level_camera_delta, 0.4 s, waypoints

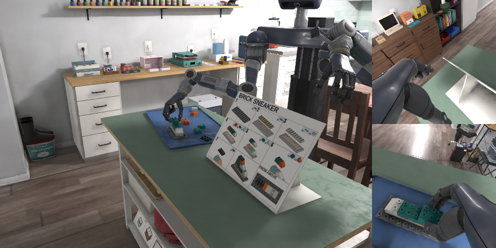R -61 506 1381, 9 94 -33, -97 0 -26, 30, tips 15 25 124, 25 70 126, 7 70 125, -10 43 56, -22 42 51. L 449 254 922, -37 93 -7, -8 5 100, 96, tips 15 12 123, 21 -106 124, 4 -106 125, -13 -107 122, -28 -104 102. Base. Camera 569, 0 36 93, 100 1 0

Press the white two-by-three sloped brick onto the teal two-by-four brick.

R511448529500531509509t500494500i499503500m499503500r500499504l500499504 L501500500 B500500500
